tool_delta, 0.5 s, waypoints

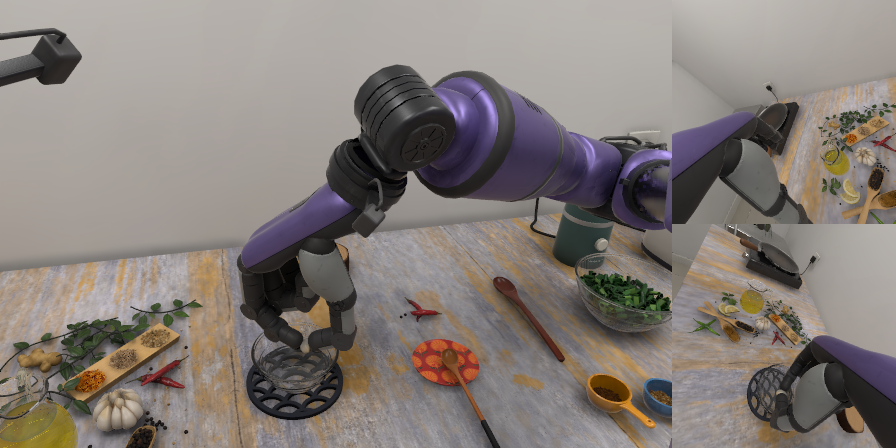R -26 483 551, 16 99 -6, -91 17 37, 0, tips 30 63 195, 31 98 198, 12 78 115, -17 73 102, -38 71 92. L -349 310 306, 0 100 0, 86 0 -51, 168, tips 26 19 216, 37 -182 218, 7 -183 219, -22 -184 213, -49 -181 180. Camera 1401, 1 47 88, 100 -2 0

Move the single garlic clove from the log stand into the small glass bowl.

R501504517500500500500t500502500i500497499m500500500r500500500l501500500 L500500500
